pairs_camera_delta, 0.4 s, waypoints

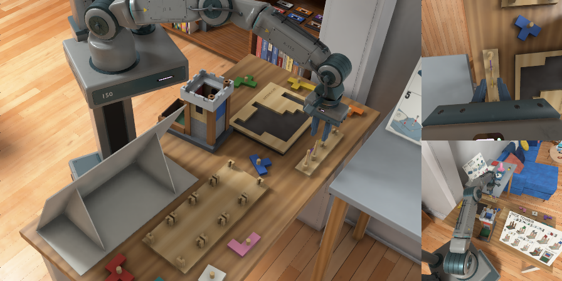R 311 -19 1392, -1 71 70, -79 -44 43, 24. Base. Camera 1079, 1 -71 -71

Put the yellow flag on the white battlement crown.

position x=-2 y=+22 z=+18 rotation rx=-0.5 ry=+0.0 rz=+0.0 | base forward=+0 left=+0 turn_left=+0.0
